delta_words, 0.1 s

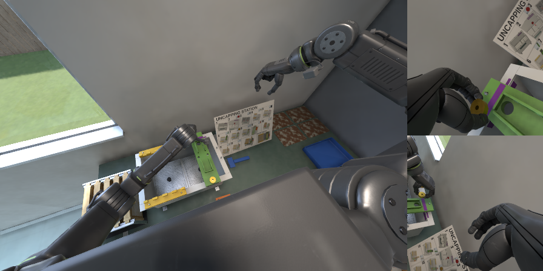R 215 319 397, 0 100 0, -81 0 58, 27, tips 12 19 104, 20 59 105, 5 59 105, -8 34 56, -18 33 50. L -53 573 354, -2 100 3, -4 3 -100, 20, tips 12 -23 105, 20 -54 105, 6 -56 105, -9 -36 47, -18 -35 42. Base. Head -19 57. Camera 866, 0 84 54, 100 0 0

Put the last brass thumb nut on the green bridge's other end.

R right 0 tipaway 0t500500500i500499500m500500500r500500500l500500500 L right 5 down 1 away 24 tipnear 1 ccw 11 tipright 1 close 15t501486496i499507498m500508497r500500500l500500500 B500500500 E500500
